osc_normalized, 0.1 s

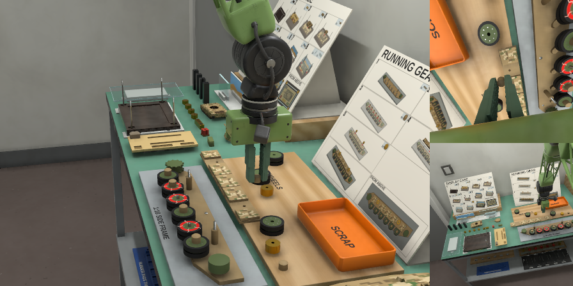R 911 -48 69, -1 0 -100, -100 2 1, 14. Base. Camera 559 -1020 580, 25 89 -39, 96 -27 0

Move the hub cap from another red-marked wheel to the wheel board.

[0.046, -0.006, -0.067, 0.000, 0.000, 0.000, 1.00, 0.000, 0.000, 0.000]
